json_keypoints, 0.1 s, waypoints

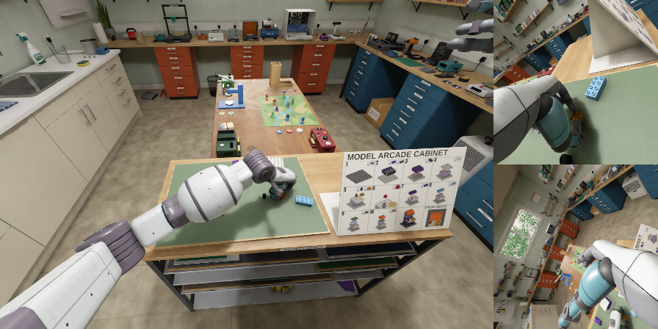R 519 -417 617, 72 69 -12, 61 -70 -38, 119, tips 21 -14 152, 30 130 154, 6 130 155. L 640 -190 18, 3 -3 -100, -56 83 -4, 12, tips 24 -34 134, 26 -79 135, 9 -54 89. Camera 140 -6 670, 72 -5 -69, -7 -100 0
{"right": {"points": [433.1, -499.4, 631.4, 476.8, -368.4, 643.6, 561.2, -465.4, 590.9], "thumb": [21.3, -13.6, 151.9], "index": [30.0, 129.6, 153.6], "middle": [5.7, 130.2, 154.5]}, "left": {"points": [637.2, -185.9, 137.4, 631.2, -176.2, 16.9, 649.5, -203.0, 18.2], "thumb": [24.4, -33.9, 133.6], "index": [26.1, -79.1, 135.5], "middle": [8.6, -54.5, 89.3]}}

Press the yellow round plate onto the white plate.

{"right": {"points": [433.1, -499.6, 631.3, 477.1, -368.7, 643.4, 561.3, -465.9, 590.8]}, "left": {"points": [636.8, -186.2, 138.3, 634.7, -181.6, 18.0, 646.2, -198.0, 18.9], "thumb": [24.4, -42.8, 130.5], "index": [27.4, -70.0, 131.5], "middle": [8.6, -54.5, 86.1]}}
